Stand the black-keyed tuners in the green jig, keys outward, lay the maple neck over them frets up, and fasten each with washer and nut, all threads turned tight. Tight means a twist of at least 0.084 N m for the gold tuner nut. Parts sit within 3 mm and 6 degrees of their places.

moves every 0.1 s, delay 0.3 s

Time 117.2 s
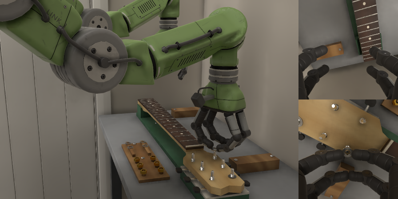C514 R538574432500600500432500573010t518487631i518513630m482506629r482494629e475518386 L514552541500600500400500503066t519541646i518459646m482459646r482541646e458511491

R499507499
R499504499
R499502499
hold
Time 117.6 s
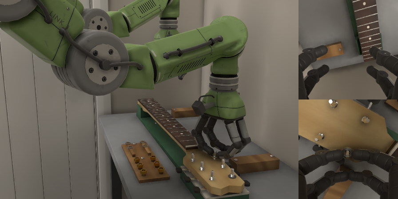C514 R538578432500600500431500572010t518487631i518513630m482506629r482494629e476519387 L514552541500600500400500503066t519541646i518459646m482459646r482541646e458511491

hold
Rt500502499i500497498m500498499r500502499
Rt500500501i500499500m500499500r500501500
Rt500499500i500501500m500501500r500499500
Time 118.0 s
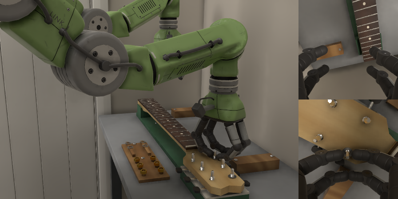C514 R538579432500600500431500572010t518487631i518513630m482506629r482494629e475520387 L514552541500600500400500503066t519541646i518459646m482459646r482541646e458511491

Rt500498500i500502500m500502500r500498500
Rt500497500i500503500m500503500r500497500
Rt500496501i500504501m500503500r500497500
Rt500495501i500504501m500503500r500497500
Ri500504501
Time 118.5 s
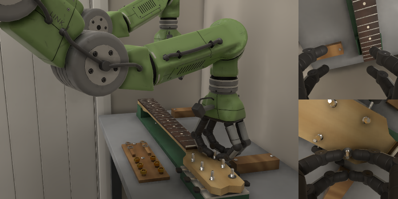C514 R538579432500600500431500572011t518486630i518513630m482507630r482493630e475520387 L514552541500600500400500503066t519541646i518459646m482459646r482541646e458511491

Rt500496501
Ri500503501
hold
hold
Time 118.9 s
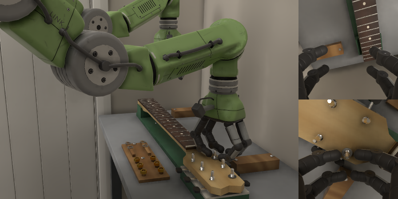C514 R538579432500600500431500572018t518482630i518516630m482511630r482489630e475520387 L514552541500600500400500503066t519541646i518459646m482459646r482541646e458511491

R499497499t500503500i500499500m500504501r500496501
R499493499t500504500i500498500
R498487501500501500500t500505500i500497500
R495482504500502500500
R483480516500506500500t500501500
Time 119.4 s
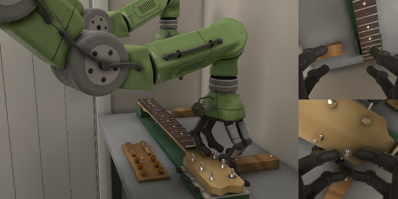C514 R538578432500600500431500572020t518482631i518518631m482513630r482487630e475520387 L514552541500600500400500503066t519541646i518459646m482459646r482541646e459511491

R472482528500511500500
R465489535500514500500
R461496538500515500500
R460500539500515500500
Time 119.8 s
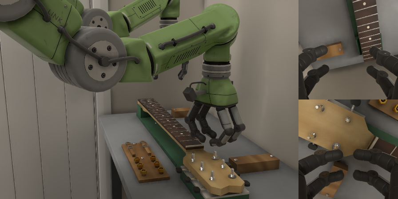C514 R533571438500600500436500577014t518485631i518515631m482515631r482485631e474518388 L514552541500600500400500503066t519541646i518459646m482459646r482541646e458511491

R461500539501515501500
R461503538501515501500
R463507536501515500500
R472518527501511500500
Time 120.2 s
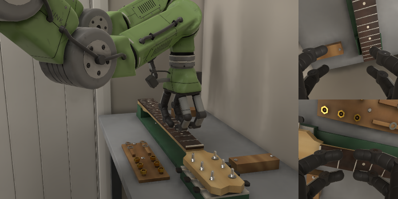C514 R516569455501600499455501590014t518485631i518515631m482515631r482485631e470519393 L514552541500600500400500503066t519541646i518459646m482459646r482541646e458511491

R483527516501506501500
R492525506501503501500
R498517500
R500509498
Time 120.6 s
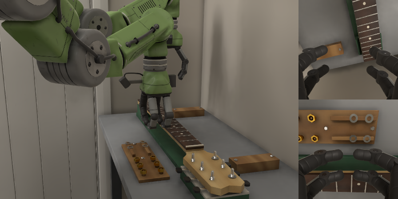C514 R502575469500600499473501596014t518485631i518515631m482515631r482485631e467520400 L514552541500600500400500503066t519541646i518459646m482459646r482541646e459511491

hold
hold
hold
R499504499
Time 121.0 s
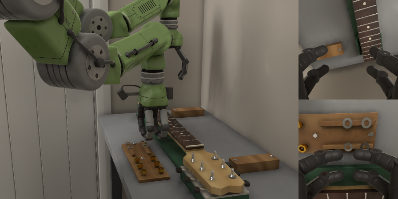C514 R501582470500600500475500597014t518485631i518515631m482515631r482485631e467521401 L514552541500600500400500503066t519541646i518459646m482459646r482541646e459511491

R499510499
R499512499
R500510499
R500508498
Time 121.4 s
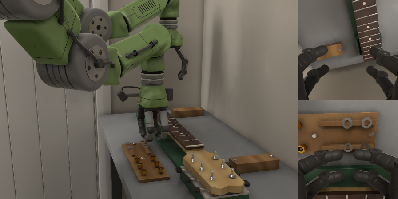C514 R501583470500600500475500597014t518485631i518515631m482515631r482485631e467522400 L514552541500600500400500503066t519541646i518459646m482459646r482541646e458511491

R499505499
hold
hold
hold
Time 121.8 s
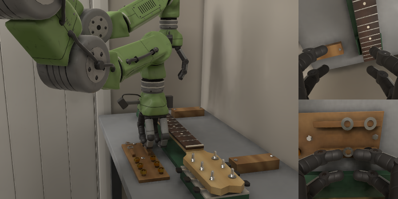C514 R501587470500600500475500597013t518485630i518515630m482515631r482485631e467522401 L514552541500600500400500503066t519541646i518459646m482459646r482541646e459511491

Rt500504500i500496500m500495500r500505500
hold
Ri500496501m500495500r500505500
Rt500499500i500501500m500495500r500505500
Rm500495500r500505500
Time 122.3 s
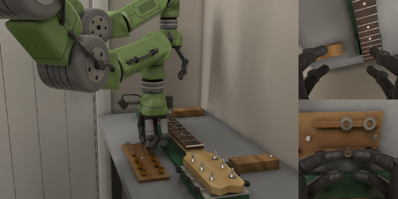C514 R501588470500600500475500597011t518487630i518513630m482513631r482487631e467522401 L514552541500600500400500503066t519541646i518459646m482459646r482541646e459511491

Rm500495500r500505500
Rt500501500i500497500m500499499r500501499
Rt500503499i500494498m500497497r500503497
hold
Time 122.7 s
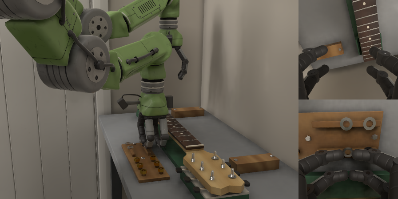C514 R501588470500600500475500597011t518487630i518513630m482507631r482493631e467522401 L514552541500600500400500503066t519541646i518459646m482459646r482541646e459511491

Rt500504498i500494497m500496497r500504497
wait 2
R499499498
R499497498
R499493498
R499490499
R499485499
R500480497500498500500
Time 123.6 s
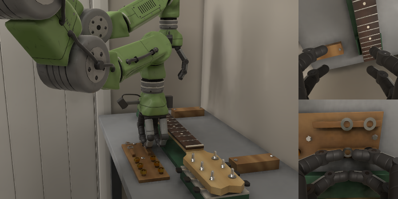C514 R501587470500600500475500597010t518487630i518513630m482506629r482494629e467522401 L514552541500600500400500503066t519541646i518459646m482459646r482541646e459511491

R505474490500486500500
R511472481500471500500
R514480474500460500500
R516491469500454500500
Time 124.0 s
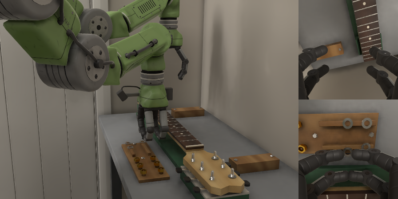C514 R501581470500600500473500596010t518487630i518513630m482506629r482494629e467521400 L514552541500600500400500503066t519541646i518459646m482459646r482541646e459511491

R516497466500451500500
R515499465499450500500
R514500465499451499500
R514500464500451499500
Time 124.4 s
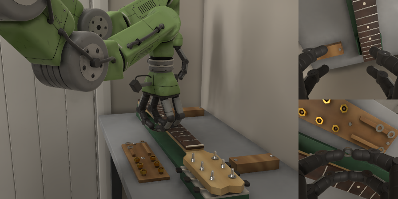C514 R507573459500600501426499568010t518487630i518513630m482506629r482494629e467520394 L514552541500600500400500503066t519541646i518459646m482459646r482541646e459511491

R513500464500454500500
R511500467499458500500
R509501472499465499500
R507501477500472499500
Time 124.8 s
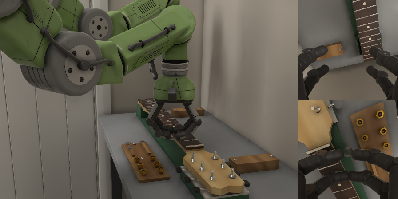C514 R514572444500600501400500499010t518487630i518513630m482506629r482494629e465520385 L514552541500600500400500503066t519541646i518459646m482459646r482541646e459511491

R505501484500481500500
R503502490499489500500
R501502495499495500500
R499500498
